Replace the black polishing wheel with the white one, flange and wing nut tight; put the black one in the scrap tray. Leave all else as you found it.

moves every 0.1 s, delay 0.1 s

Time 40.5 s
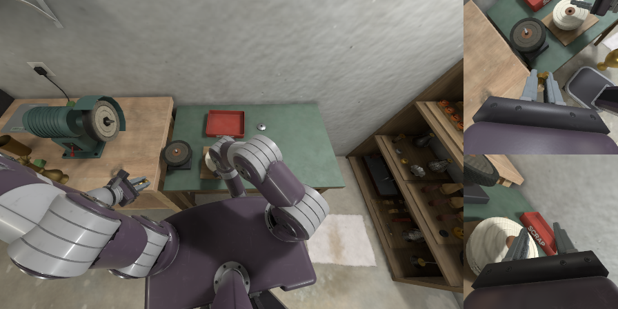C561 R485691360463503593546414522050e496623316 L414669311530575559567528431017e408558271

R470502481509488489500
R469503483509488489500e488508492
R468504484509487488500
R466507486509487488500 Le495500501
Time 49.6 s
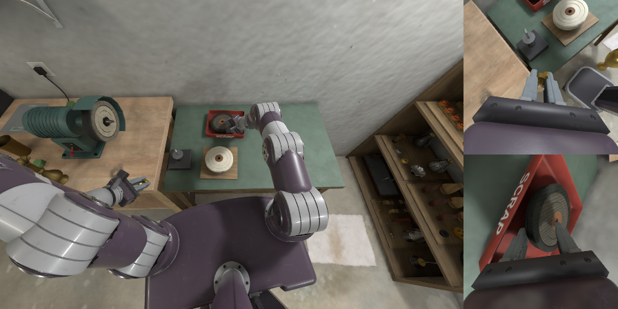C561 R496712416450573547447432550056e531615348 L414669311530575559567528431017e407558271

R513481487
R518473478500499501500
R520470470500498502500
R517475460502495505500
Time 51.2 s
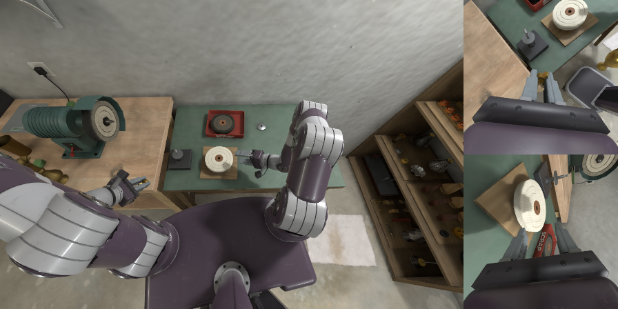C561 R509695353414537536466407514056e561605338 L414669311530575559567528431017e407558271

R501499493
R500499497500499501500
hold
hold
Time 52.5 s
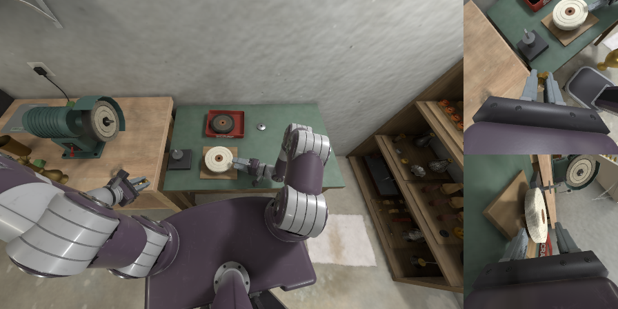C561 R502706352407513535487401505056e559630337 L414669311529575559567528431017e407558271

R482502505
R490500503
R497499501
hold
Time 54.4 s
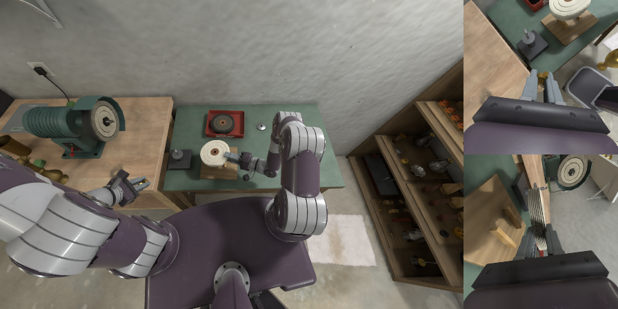C561 R491691354408512538489401505024e545616340 L414669311529575559567528431017e407558271

R452484499502506504500
R450488498502506504500
R450489498503506504500
R450493498503507503500
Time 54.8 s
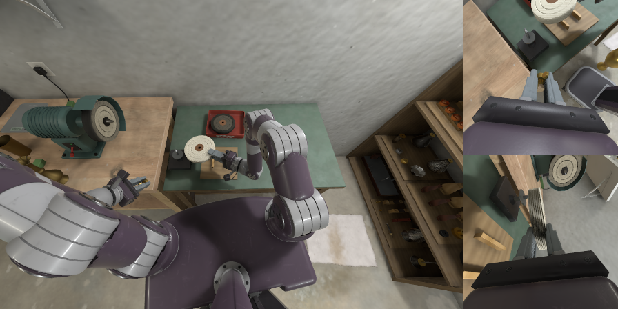C561 R471684354412507546494400503024e520613337 L414669311529575559567528431017e408558271

R451496499502507503500
R455499499502506504500
R459500499502505504500
R470501498501504503500
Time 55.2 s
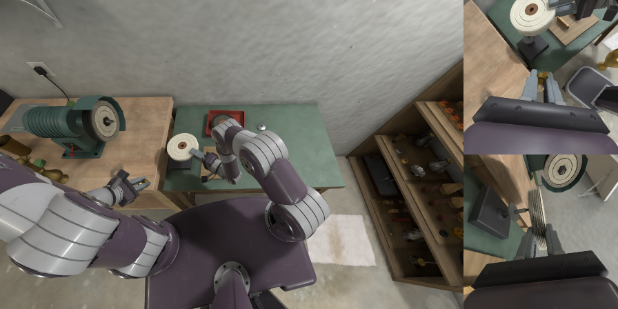C561 R451682354416501555499400500024e497614326 L414669311529575559567528431017e408558271

R480500499501503502500
R490499499
R496499499
hold
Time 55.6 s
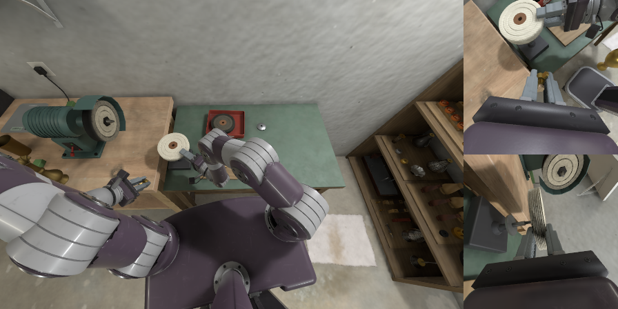C561 R441683354419499559501400499024e489616319 L415669311530575559567528431017e408558271

hold
hold
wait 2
R502504499501500502500
R503510500
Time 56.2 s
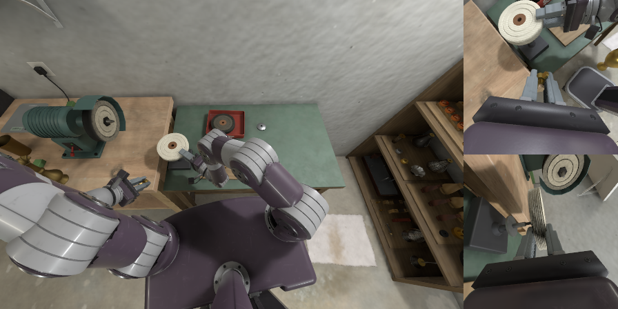C561 R440683354419498559501400499024e489616319 L414669311530575559567528431017e408558271

R503514500
R503515499500500501500
R502518498
R502520499
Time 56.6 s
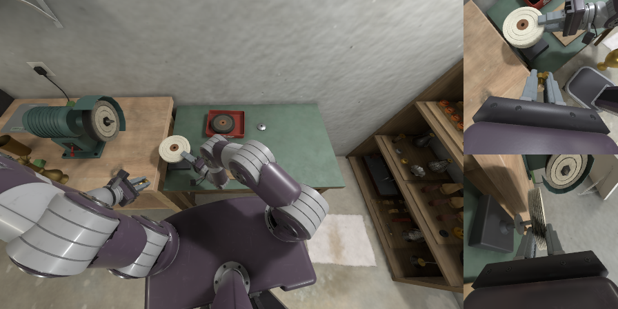C561 R441690354419497558503400499024e490623319 L414669311530575559567528431017e408558271

R501519499
R501521500
R501510500
R501505499500500500526
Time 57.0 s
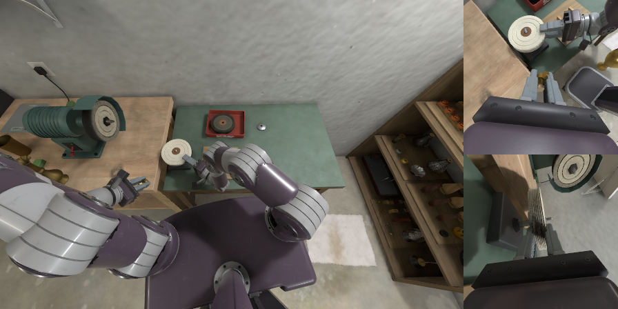C561 R441698354419497558503400499024e491631318 L414669311530575559567528431017e408558271

hold
hold
hold
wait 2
R513499492
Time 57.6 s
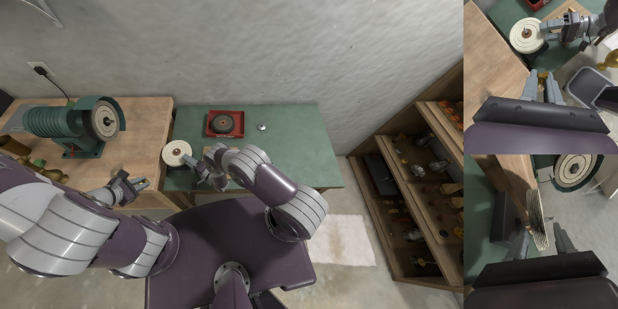C561 R441699354419497558503400499050e491632317 L414669311530575559567528431017e408558271

R525499485500501501525
R534495489497505504500
R537491499495509508500
R535488510494511511500
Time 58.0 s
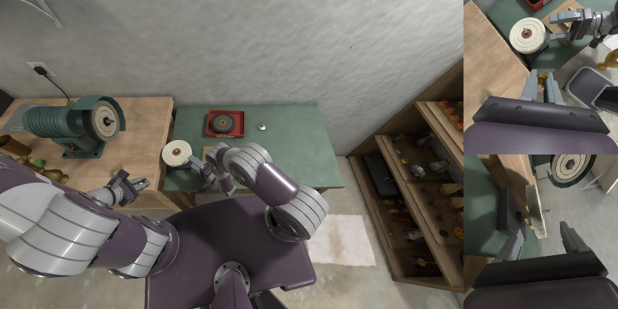C561 R453697351423495564508400503075e494632318 L414669311530575559567528431017e408558272

R531487517493512512500
R528487521492513513500
R527489521492514513500
R528491521492514513500
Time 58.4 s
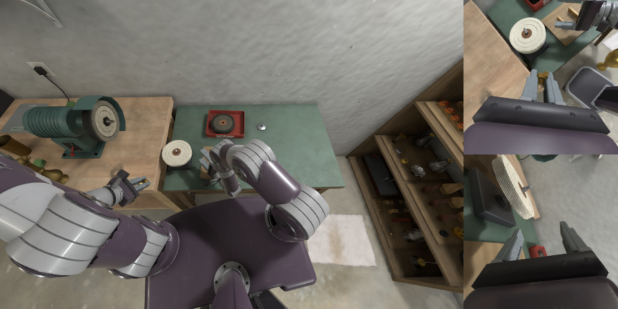C561 R464693358435491575525404510075e496631320 L414669311530575559567528431017e408558271

R529493521492514512500
R529495521492514512500
R529497520492514512500
R529498520492514513500
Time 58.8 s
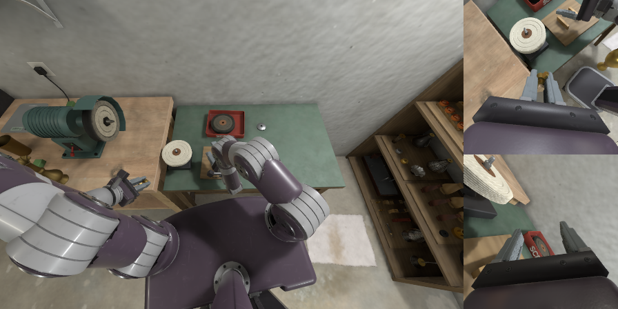C561 R475690367451491587543411515075e498628322 L414669311530575559567528431017e408558271

R529498520492514513500
R529499520491514512500
R529500520491514512500
R529500519492514512500
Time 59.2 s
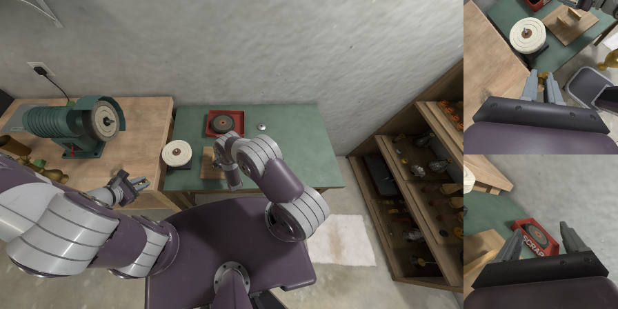C561 R487690375470496595561423516075e500626324 L414669311530575559567528431017e408558271

R528500519492514512500
R528501519492514513500
R529502519491514513500
R528502518491514512500
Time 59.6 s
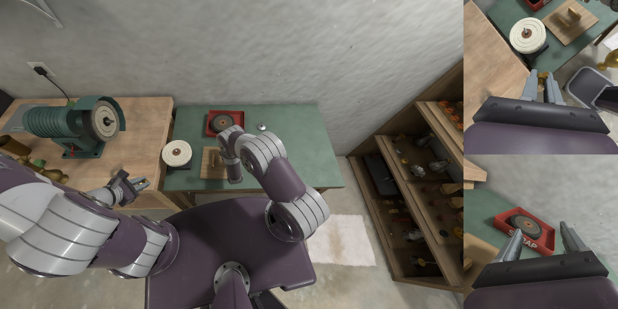C561 R498691384489503599577437511075e503622328 L414669311530575559567528431017e408558271

R528502517491514512500
R528502518492514512500
R528503518492514512500
R527504517491513512500
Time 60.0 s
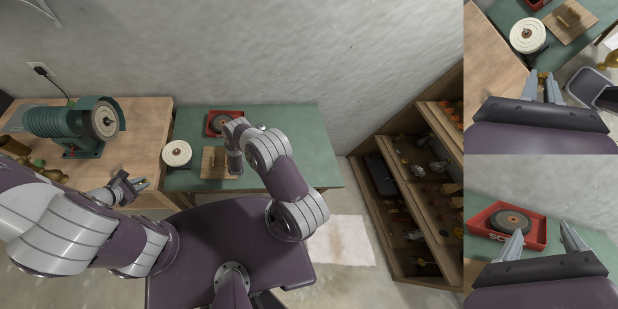C561 R509692392506515599588452502075e506616331 L414669311530575559567528431017e407558271

R527504516491513512500
R527504516491513512500
R527505517491513512500
R526506517491513512500
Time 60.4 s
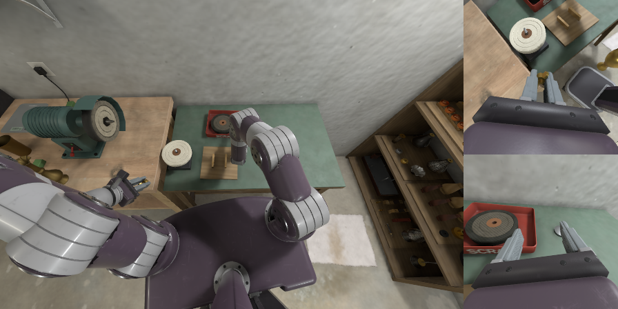C561 R521694399520530593594469490075e512610336 L414669311530575559567528431017e407558271

R526507516491513512500
R525508515492513512500
R525509516492513512500
R524512515491513512500
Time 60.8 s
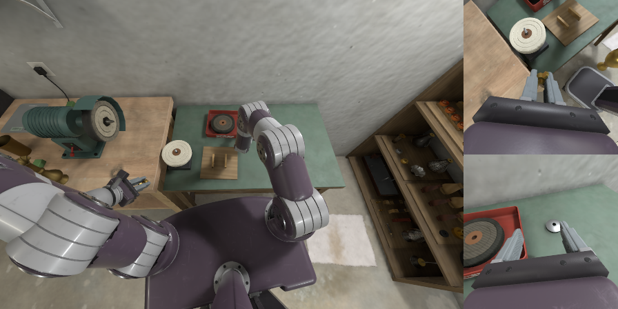C561 R532698407530545584595484474075e519606339 L414669311530575559567528431017e407558271

R524514515491513512500
R523514514492512511500
R521513512493510510500
R515509509494508508500
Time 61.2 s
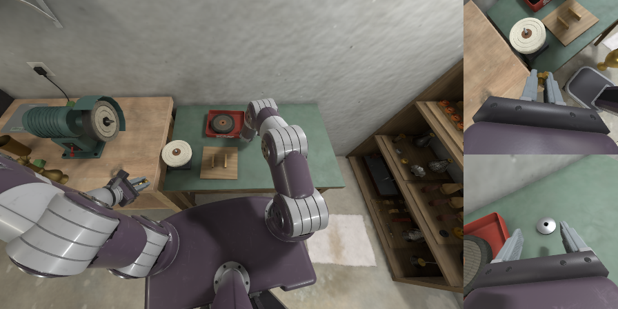C561 R542705414536560572591495459075e526607343 L414669311530575559567528431017e407558271

R510505506496505506500
R506502503498503503500
hold
R501500499
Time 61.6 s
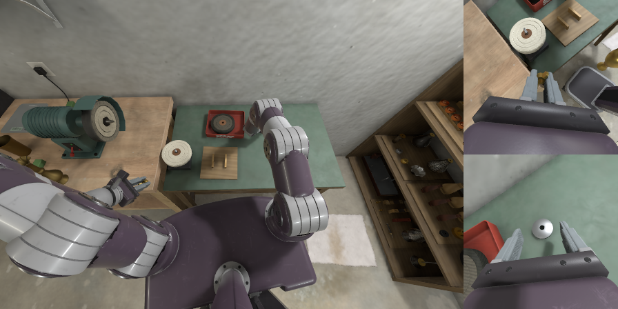C561 R545707416536566566588500452075e530608345 L414669311530575559567528431017e407558271

hold
hold
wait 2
R503506503
R505513508
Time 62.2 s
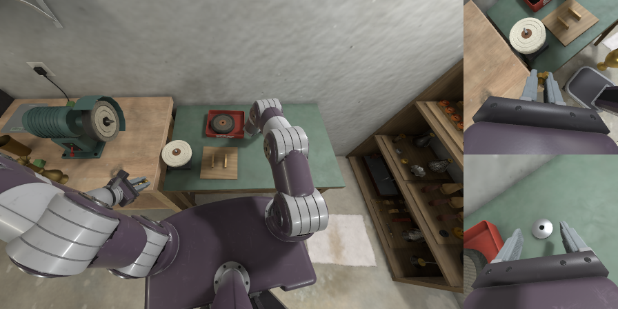C561 R546707416536566566588500452075e530609345 L414669311530575559567528431017e407558271

R507519512
R508520513500500501500
R508517511
R505511508
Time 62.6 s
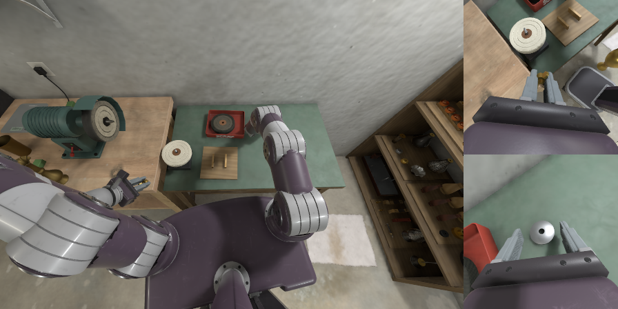C561 R548715421536566565588500452075e532618346 L414669311530575559567528431017e407558271

R503505504
hold
hold
R500499500501500500460
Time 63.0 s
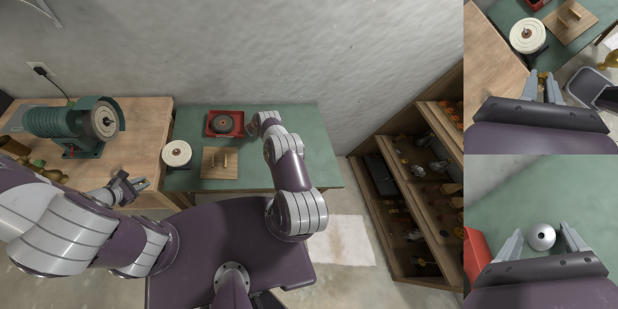C561 R549718423536566566588500452075e533623346 L414669311530575559567528431017e407558271

R501499500500500500460
R501499499500500500460
R501499499500500500490
R500499499500500500490
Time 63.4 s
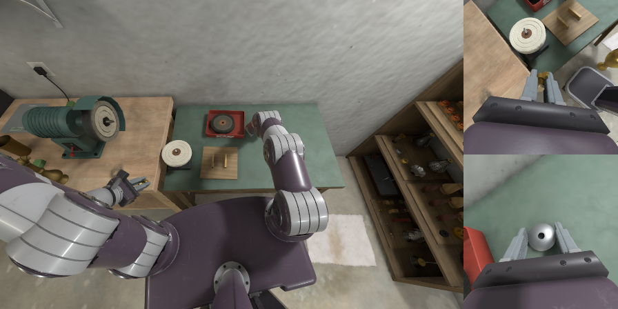C561 R550718424536566566588500452055e533623346 L414669311530575559567528431017e407558271

R500499499500500500490
hold
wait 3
R501486499
R500472499
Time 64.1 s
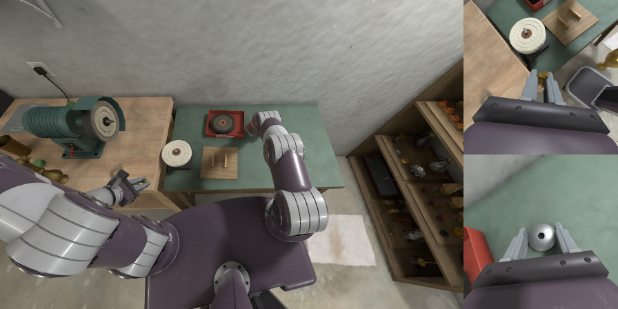C561 R549718423536566566588500452055e533623346 L414669311530575559567528431017e407558271

R495461497500499500500
R487460492500497500500
R474466486500495500500
R463474481500492500500
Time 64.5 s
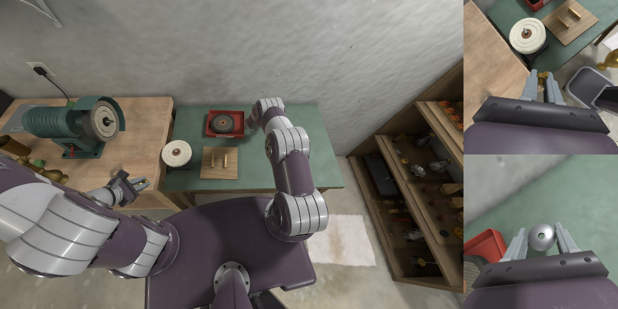C561 R545703421533566567590500456055e532608346 L414669311530575559567528431017e407558271

R456482477500490499500
R453487476500490500500
R451489476500490500500
R451490476500489500500
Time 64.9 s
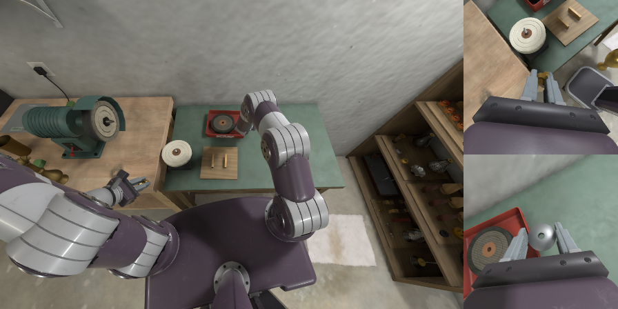C561 R526696412524566571595500468055e522597341 L414669311530575559567528431017e407558271

R451490475500489500500
R451490475500489500500
R451490475500489500500
R451490475500489501500
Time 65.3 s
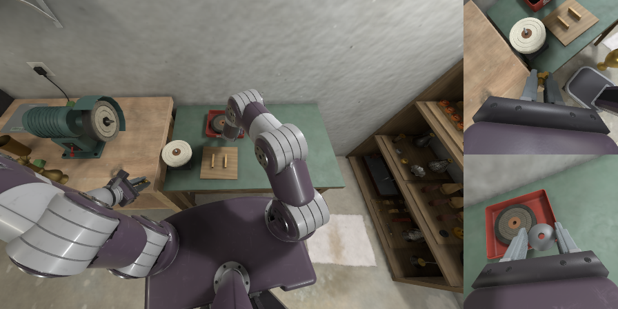C561 R505692402513566574599499484055e511592335 L414669311530575559567528431017e407558271

R451489475500489501500
R450489475500489500500
R451490474500489500500
R450490474500488500500
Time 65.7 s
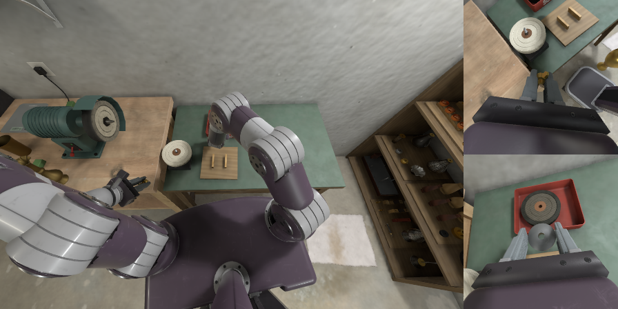C561 R484688392501566575600499499055e501587327 L414669311530575559567528431017e408558271

R451490474500488501500
R452489475500489501500
R451489475500489500500
R450490475500489500500
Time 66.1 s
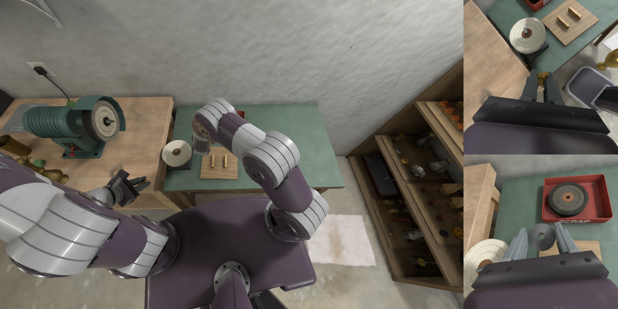C561 R463685381489566574599499516055e492585318 L414669311530575559567528431017e408558271

R450492474500489501500
R450492474500488501500
R454496475500489501500
R459500478500490501500
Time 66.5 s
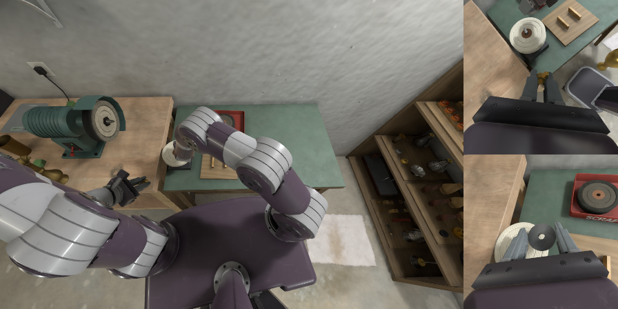C561 R441682371477566571595499531055e485584310 L415669311530575559567528431017e408558271

R470502483500493500500
R479502488500495500500
R489501493500497501500
R496499496
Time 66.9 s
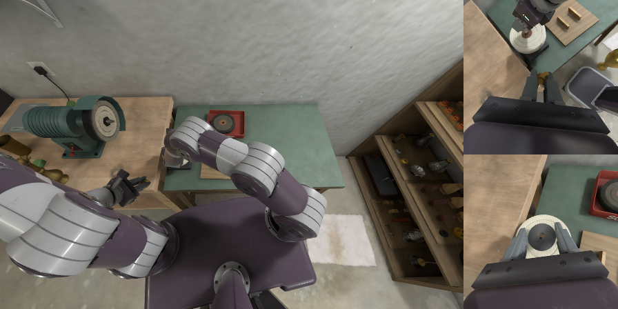C561 R429683365471566569592499540055e480587306 L415669311530575559567528431017e408558271

hold
hold
hold
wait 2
R501503501
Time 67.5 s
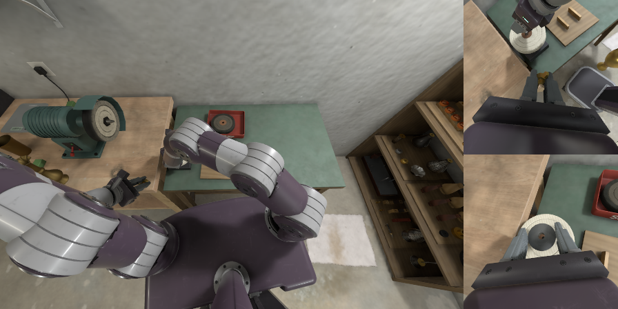C561 R429683364470566569592500540055e479587305 L415669311530575559567528431017e408558271

R501507503
R501510502
R501510500
R502511499
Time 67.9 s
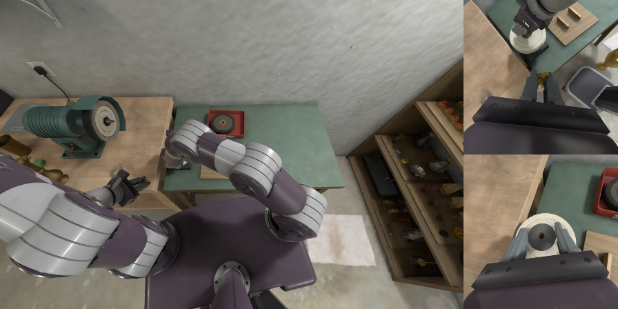C561 R428687365470566569592500540055e479590306 L415669311530575559567528431017e408558271

R502510499
R501509499
R501506499
R501505499
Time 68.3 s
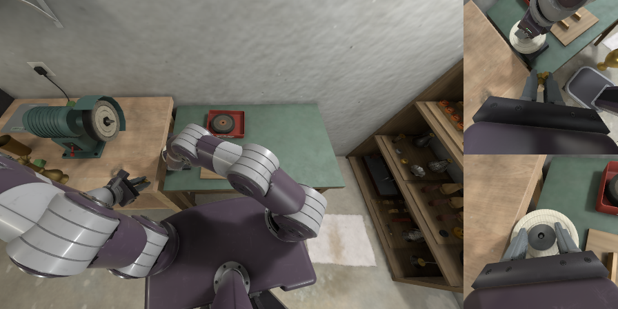C561 R428691366470566569592500540055e478595307 L414669311530575559567528431017e408558272

R501506500499499500520
hold
R501500499500500500500
hold
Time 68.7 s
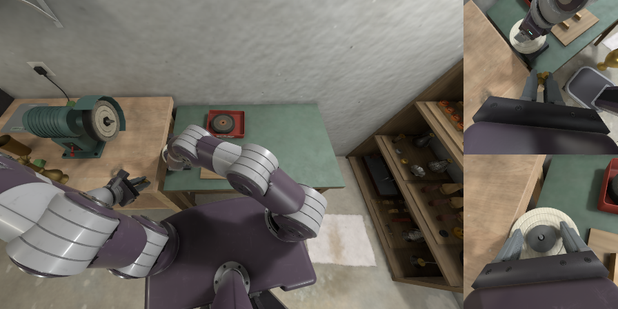C561 R429693365469567568591500541075e478596307 L415669311530575559567528431017e408558271

hold
R502499499
hold
hold
hold
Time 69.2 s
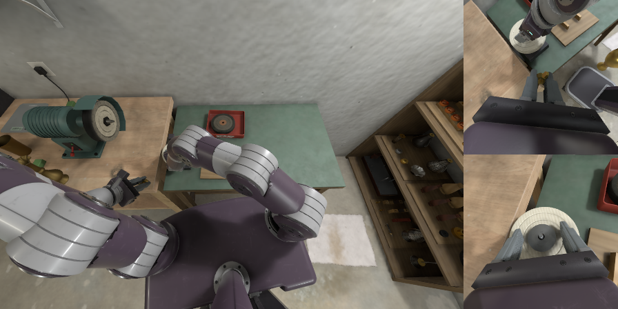C561 R429693365470566568591500541075e478596307 L415669311530575559567528431017e408558271

R504488493 L503489505499500501500
R510476487500501500500 L505478513496501502500
R524470491500504500500 L508470522492502504500
R538470501500507500500 L511469529490502506500
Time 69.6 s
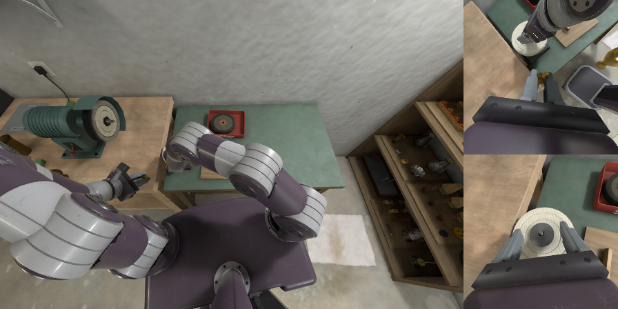C561 R431687362470566569592500540075e479591305 L416663315529578556566526429017e413553273

R546474512500509500500 L513478536488503508500
R549479518500511499500e515473512 L513491541486503508500e515491512
R550481521500512499500 L512501545485502509500
R550482521500512499500 L512509545485502509500
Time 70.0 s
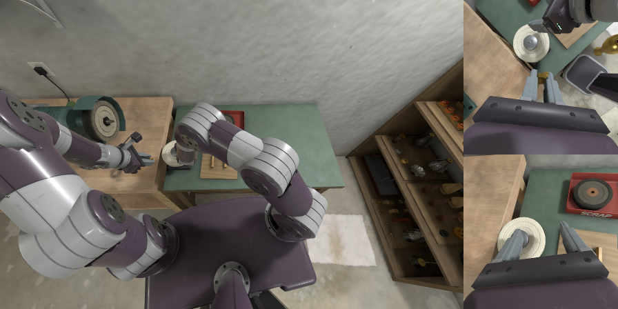C561 R450677367479566572596500527075e486578307 L420657331521590538560518422017e426544280

R551481521501512500500 L512518543486502509500
R552481521501513500500 L512526539488502508500
R550482519500512499500 L511534532490502507500
R544484517500510499500 L509540526491502506500
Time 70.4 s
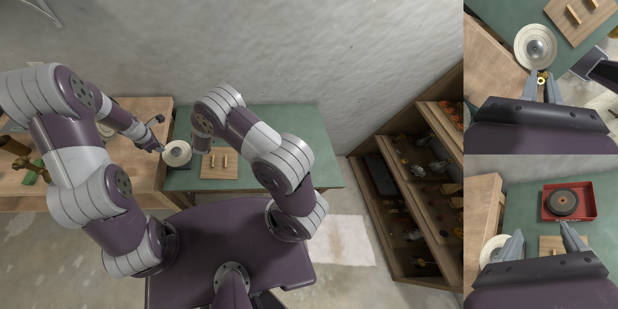C561 R471669376492566574599501511075e495569312 L425666349510598517556509417017e431550300

R534487512500508499500 L507539523492502506500
R524491508501506499500 L507534523492501506500
R513494505501504500500 L505524519493501505500
R505498501 L503514512495501503500
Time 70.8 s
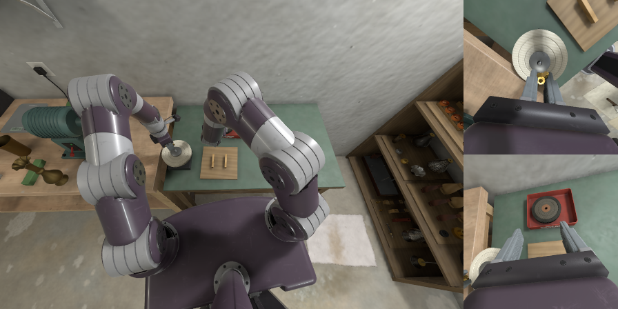C561 R483665381499566575600500501075e503565314 L429681360502600504553502415017e435566316

L502507505497500502500
L501502502
hold
L500500499
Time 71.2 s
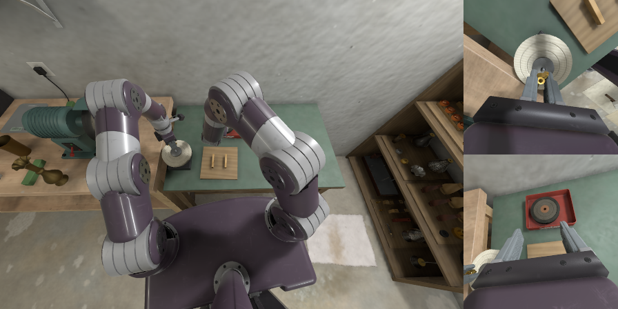C561 R484665381500566575600500500075e503564314 L429684363500600500553500415017e437572320

hold
hold
hold
L501504497
L502509495
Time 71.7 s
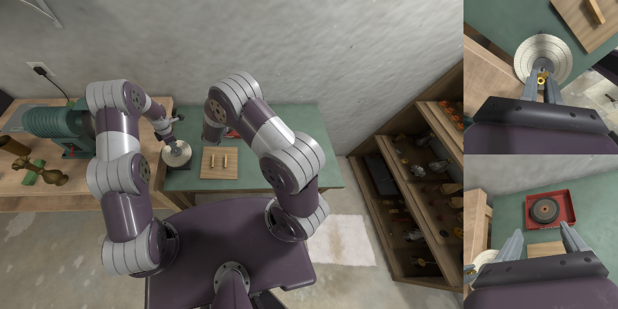C561 R484665381500566575600500500075e503564314 L429684362500600500553500415017e437572320

L502511494
L501510496
L501510497
L501509498
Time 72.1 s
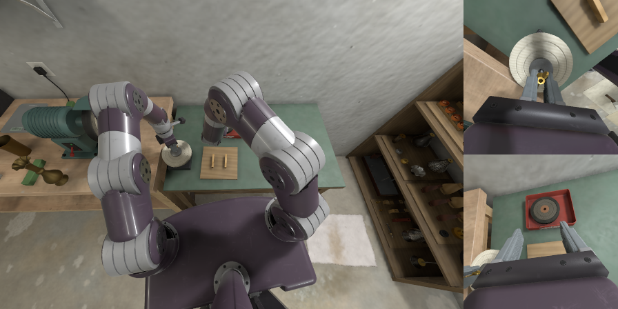C561 R484665381500566575600500500075e503564314 L430689361500600500553500415017e437574322

L501507499
L500507499
L500505499
hold
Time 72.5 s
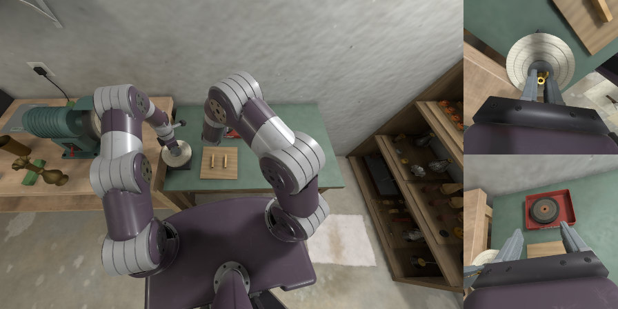C561 R484665381500566575600500500075e503564314 L430692361500600500553500415017e436577323

hold
L500502498499524500500
L500501498499547500500
L500500498500556500500
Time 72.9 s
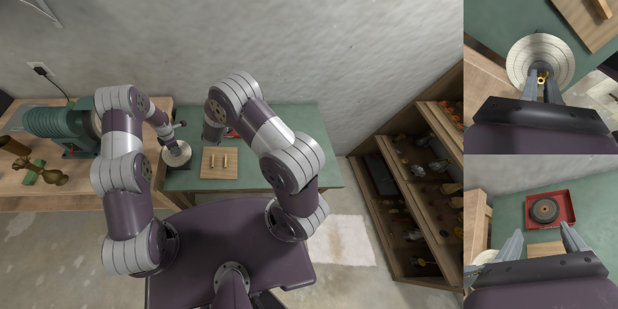C561 R484665381500566575600500500075e503564315 L430692361500600500541500409017e436577323

L499500499500557500500
L499499499500557500500
L499499499500557500500
L500498499500556501500
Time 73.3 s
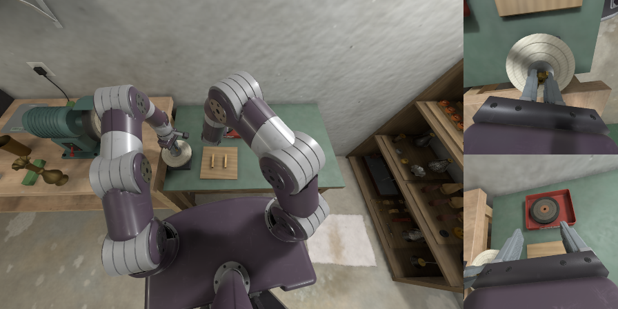C561 R484665381500566575600500500075e503564314 L430692361500600500460500408017e436577323

L500498499500554501500
L500496499500534500500
L500495499500512500500
hold
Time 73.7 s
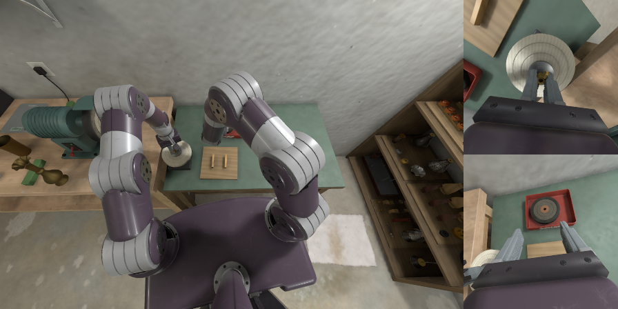C561 R484665381500566575600500500075e503564314 L430692361501600500411501455017e437577322

hold
L500495499500500500540
L500495499500500501540
L500498499500499501522
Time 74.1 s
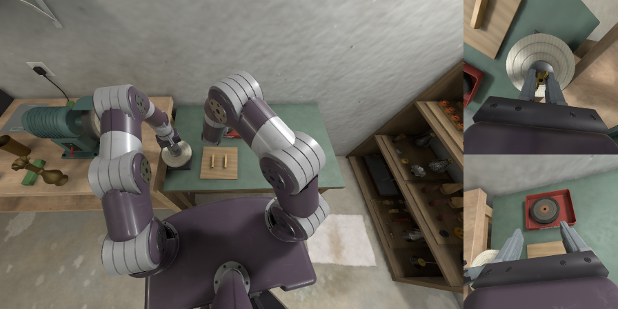C561 R484665381500566575600500500075e503564314 L430691361501600500410501457038e437577322

L501500499
L500499499
L495494496
L490490491
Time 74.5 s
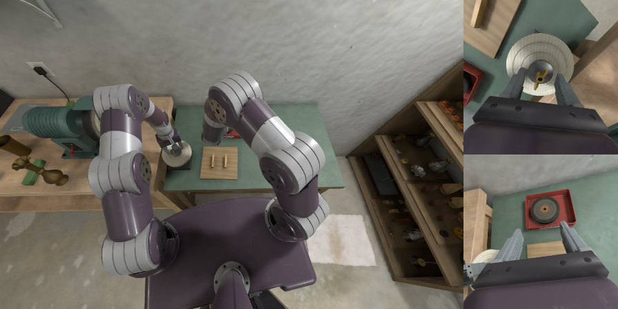C561 R484665381500566575600500500075e503564314 L430691361500600500410500456060e437576322

L494492481500496500500
L499497473500491500500
L496500474499489500500
L489499483499489500500
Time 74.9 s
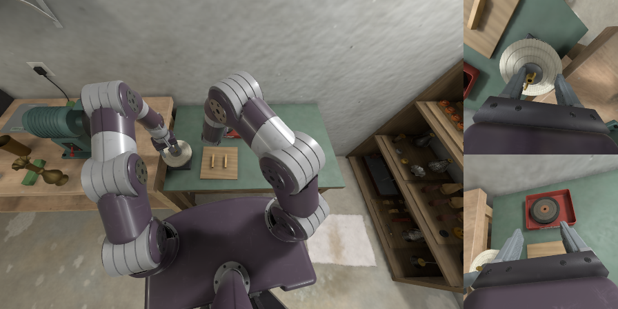C561 R484665381500566575600500500075e503564314 L427689354500600500413500451060e435571319

L482499495500489500500
L478500506500489500500
L481500517500489500500
L489499523500489500500
